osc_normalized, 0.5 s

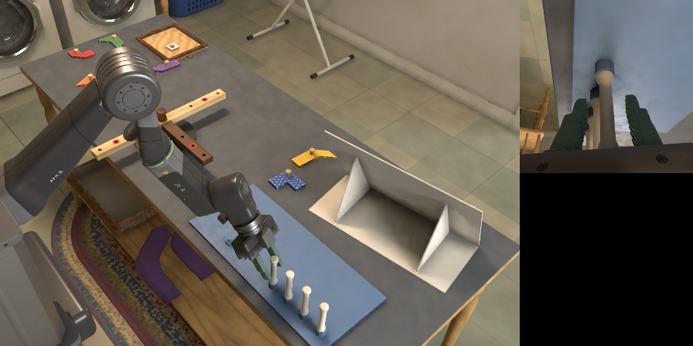R -239 -525 79, -48 -13 -87, 26 -96 0, 38. Camera -813 -10 1128, 56 -46 -69, -64 -77 0

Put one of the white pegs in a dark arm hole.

[-0.039, -0.007, -0.071, 0.000, 0.000, 0.000, 1.00]
